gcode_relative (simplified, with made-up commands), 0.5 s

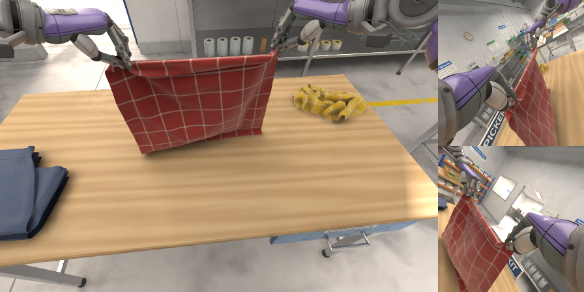R 561 -180 1162, 35 36 -87, 60 62 50, 0, tips 15 45 124, 22 56 127, 5 44 122, -12 47 122. L 547 159 1148, 22 -34 -92, -52 76 -40, 0, tips 12 -42 123, 22 -50 126, 2 -51 127, -12 -47 122. Base. Head -5 52. Camera 123 -7 1384, 61 -5 -79, -9 -100 0

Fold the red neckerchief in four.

T1 G91 G1 X51.1 Y0.5 Z27.3 A1.8 B-1.6 C-1.2 S0.0
T2 G91 G1 X55.2 Y0.4 Z31.2 A-2.3 B-1.5 C3.2 S0.0
